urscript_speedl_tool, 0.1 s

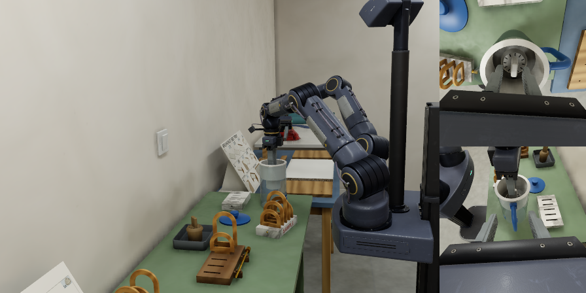R 247 357 1887, -22 58 -79, -96 0 27, 56. L 202 437 1735, 0 100 0, 43 0 90, 34. Base. Camera 628, -1 20 98, 100 5 0

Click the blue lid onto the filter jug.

speedl(in_tool([0.000, 0.000, 0.000, 0.00, 0.00, 0.00]), a=5) # right
rq_move(126) # right
speedl(in_tool([0.049, -0.113, -0.150, 0.00, 0.01, 0.17]), a=5) # left
rq_move(120) # left
set_base([0.000, 0.000, 0.00])
